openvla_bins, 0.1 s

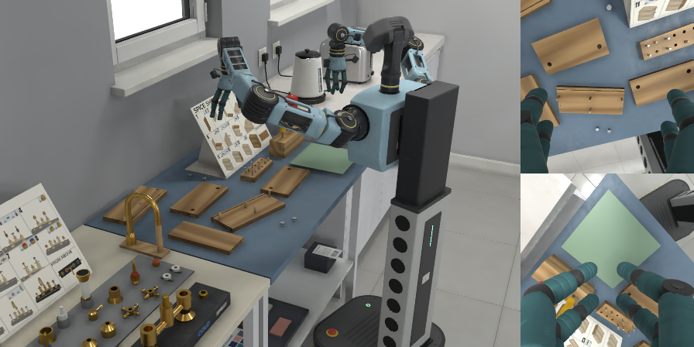R 296 -333 2438, 0 90 43, 29 41 -86, 18, tips 19 -17 131, 19 17 131, -19 17 131, -19 -17 131. L -103 -217 2134, 0 90 43, 70 -31 65, 112, tips 19 66 131, 19 -66 131, -19 -66 131, -19 66 131. Base. Camera 1869, 0 -90 -43

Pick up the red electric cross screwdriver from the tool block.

128 128 128 128 128 128 41 128 128 128 128 128 128 128 128 128 128 128 128 128 128 128 128 128 128 255 128 128 128 128 128 128 128 128 128 128 128 128 129 114 116
